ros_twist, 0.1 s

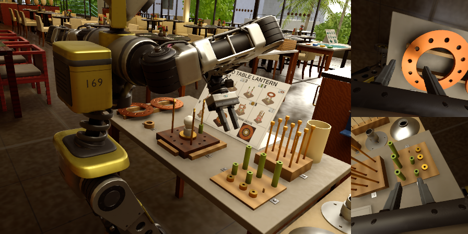R 377 -192 915, -5 -64 -77, -100 9 -1, 35. L 260 396 832, 0 0 -100, 100 2 0, 60. Base. Camera -325 -745 1297, 58 72 -38, 79 -61 7

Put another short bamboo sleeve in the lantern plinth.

right_twist: {linear: {x: -0.065, y: -0.128, z: -0.181}, angular: {x: -0.07, y: 0.04, z: -0.17}}
right_gripper: {position: 0.035}
left_twist: {linear: {x: 0.000, y: 0.000, z: 0.000}, angular: {x: 0.00, y: 0.00, z: 0.00}}
left_gripper: {position: 0.060}
cmd_vel: {linear: {x: 0.000, y: 0.000}, angular: {z: 0.00}}
